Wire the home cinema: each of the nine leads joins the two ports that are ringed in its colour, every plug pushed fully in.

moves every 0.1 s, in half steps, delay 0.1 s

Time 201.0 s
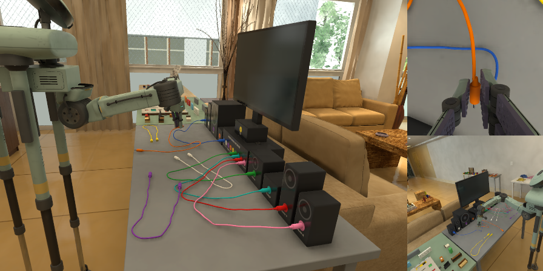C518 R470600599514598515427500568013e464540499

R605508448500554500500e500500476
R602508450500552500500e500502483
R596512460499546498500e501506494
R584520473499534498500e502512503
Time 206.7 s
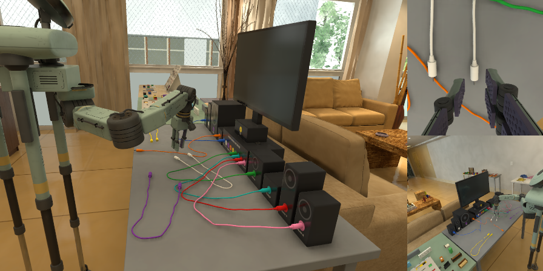C518 R474603523487598515424500435026e442558434

R521514517494504495500
R533522526491508491500
R542526532489510491500
R544526535488512489500
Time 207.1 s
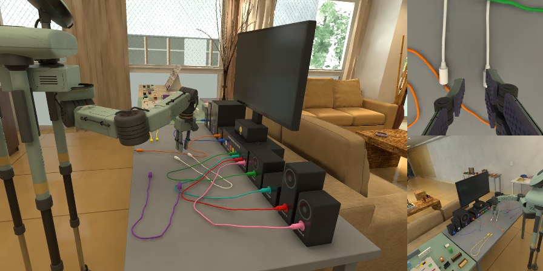C518 R480607528493599509421500438026e448557441

R544528535488512489500e535484554
R533532526490508492500
R520536515494506495500
R510532508
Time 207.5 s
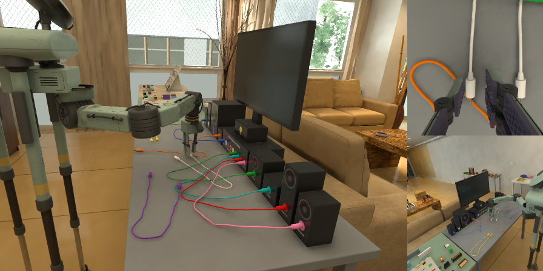C518 R487614534498600502417499444026e454556450

R504524502
R500512500
hold
hold
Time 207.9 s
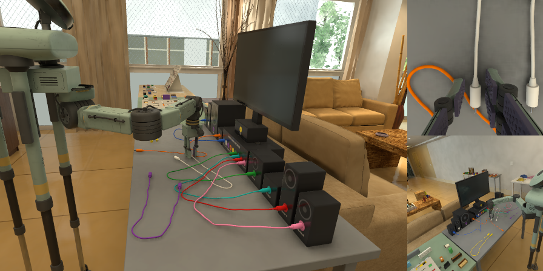C518 R488617534499600502417500444026e454558450

R500502500500500500474
hold
hold
hold
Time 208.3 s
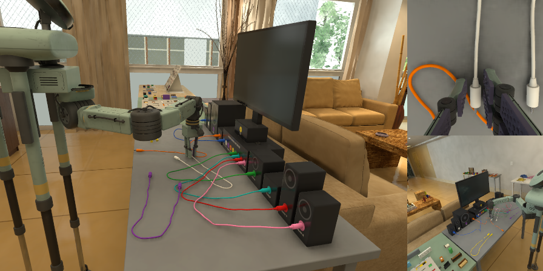C518 R488617534499600502417500444017e454558450

hold
hold
hold
hold
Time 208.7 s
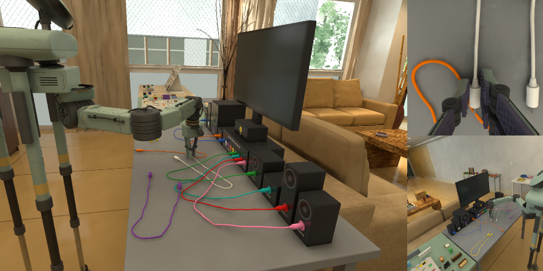C518 R488617534499600502417500444013e454558450

R500482500
R500462500
R500434500e498462501
R502416503500506500500e499452506
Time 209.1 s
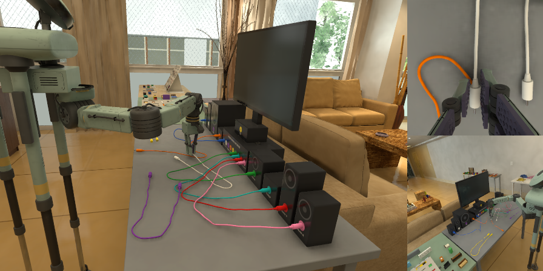C518 R488612534499600502417500444013e454556450

R512430511500528500500e503456515
R518460519498552501500
R522484524498562501500
R523496523500564500500
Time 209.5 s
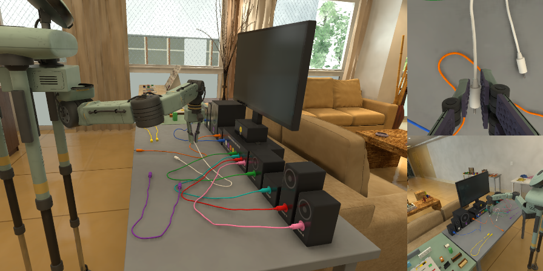C518 R491599538499600501403499474013e455547455

R523504523500560497500e509488523
R523504523500562497500e509488523
R522504524500562500500e509492523
R522504524500564500500e510490528
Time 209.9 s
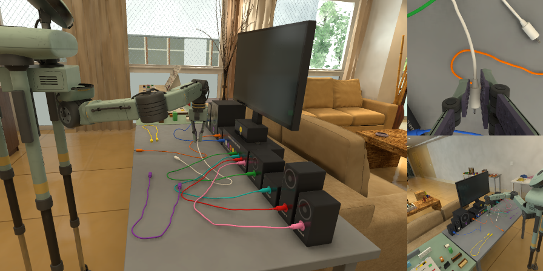C518 R496599543500600501402500520013e458545460

R522504524500564500500e510490528
R523502523502562499500e508492526
R523504523502562499500e510494528
R523504523500562500500e510494532
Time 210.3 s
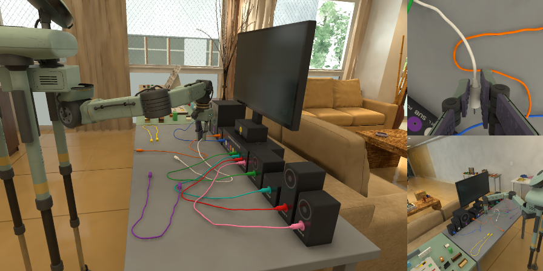C518 R501600548501600501422500562013e460543466

R526504523500564500500
R527508525499562498500
R529512524499558498500
R533514523502554499500e510502535
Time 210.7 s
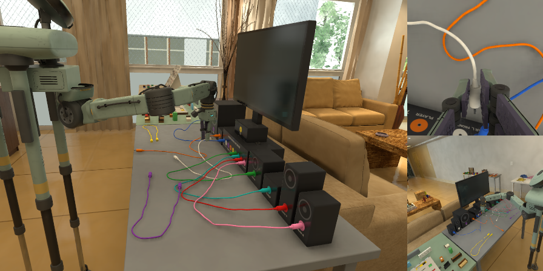C518 R506602552501600500453500589013e462543472

R540522519502538499500e509506533
R543528516500520500500
R540524511500508500500
R532514507
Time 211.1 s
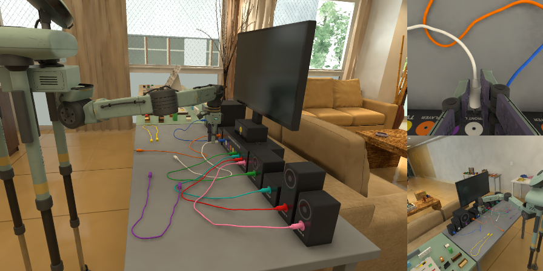C518 R516607556500600500477500597013e464546482

R517504503500500497500
R506500501
hold
hold
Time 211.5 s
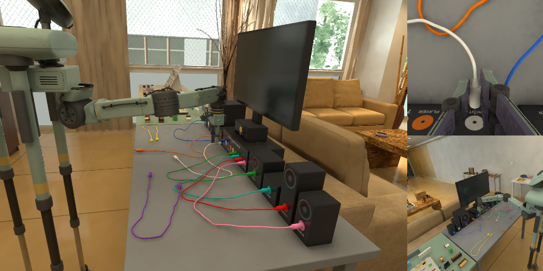C518 R518608557502600500477500597013e465547483

R510500503
R516500506
R516500506
R517500503
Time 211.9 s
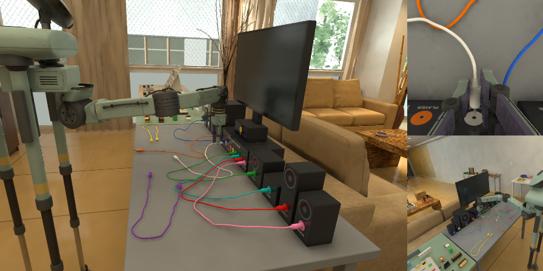C518 R521608558501600500477500597013e465547486

R519500503
R521500505
R523500506
R525500507
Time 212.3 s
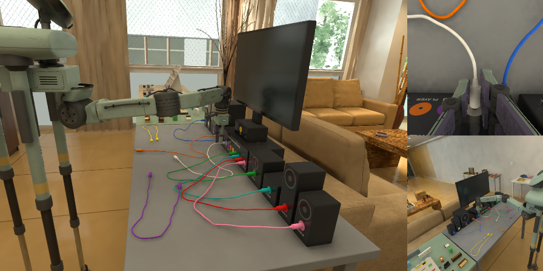C518 R524608558500600500476500597013e466548488

R523500506
hold
hold
R506500501503502493500
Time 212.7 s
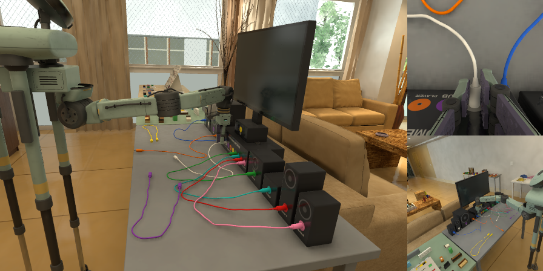C518 R525608559499600499476500597013e466549492

R500500500503502493513e499488484
hold
hold
R499500498500500500500
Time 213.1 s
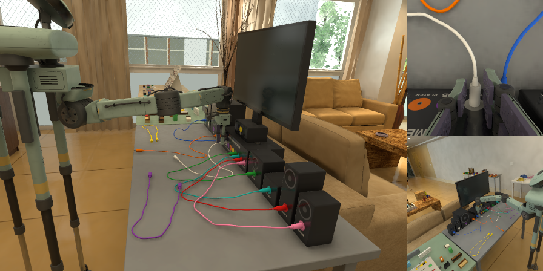C518 R525608559502600500477500597026e466547490

R499496498
R494482499500498500500
R487468495500494500500
R471462483500478497500
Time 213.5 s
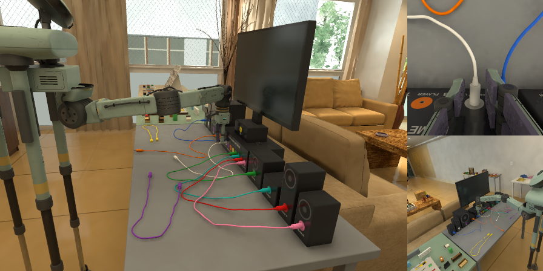C518 R524605558502600500476500597026e465547489

R457464474502460496500
R450478467502448496500e484482428
R448492463504440495500e482488425
R446500462504436495500
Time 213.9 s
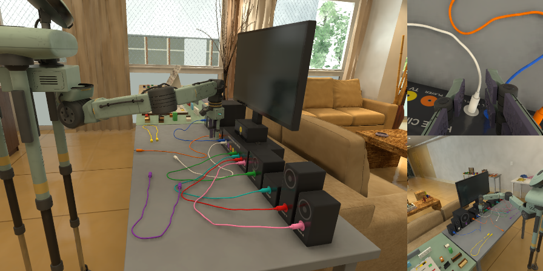C518 R515599553505600503447500585026e463543478

R446502462505436497500
R448500463505436497500
R446500462506436498500e473516431
R445500463504436499500e472516436
